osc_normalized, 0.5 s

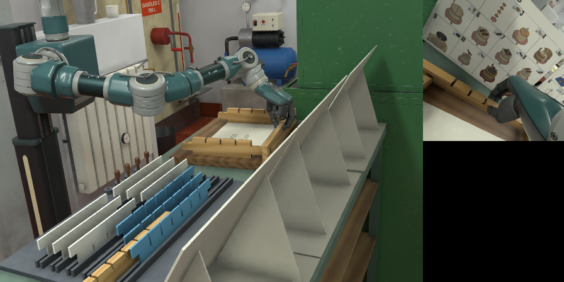R 715 95 74, 1 1 -100, 99 -13 1, 9, tips 13 35 124, 22 58 125, 5 59 125, -10 43 56, -22 42 51. Base. Camera 939 -1341 551, -28 90 -34, 96 27 -7

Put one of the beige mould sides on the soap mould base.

[-0.074, 0.008, -0.004, -0.013, 0.003, -0.014, 1.00, 0.000, 0.000, 0.000, 0.000, 0.000, 0.000, 0.000, 0.000, 0.000, 0.000, 0.000, 0.000, 0.000, 0.000, 0.000, 0.000, 0.000, 0.000]
